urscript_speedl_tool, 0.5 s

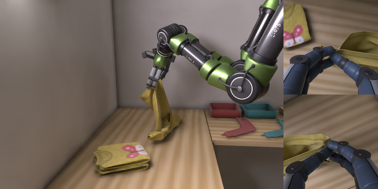R 81 209 1283, -32 93 19, 51 0 86, 0, tips 0 -6 145, 12 3 147, -12 4 145. L 34 209 1069, -37 93 5, 14 0 99, 0, tips 0 9 144, 12 -3 146, -12 -1 145. Base. Camera 467, -1 23 97, 100 3 0

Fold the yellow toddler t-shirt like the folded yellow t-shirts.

speedl(in_tool([0.033, 0.001, -0.082, 0.00, 0.00, 0.00]), a=5) # right
rq_move(254) # right
set_thumb([0.000, 0.000, 0.000]) # right
set_index([0.000, 0.000, 0.000]) # right
set_middle([0.000, 0.000, 0.000]) # right
speedl(in_tool([0.034, 0.001, -0.080, 0.00, 0.00, 0.00]), a=5) # left
rq_move(254) # left
set_thumb([0.000, 0.000, 0.000]) # left
set_index([0.000, 0.000, 0.000]) # left
set_middle([0.000, 0.000, 0.000]) # left
set_base([0.000, 0.000, 0.000])
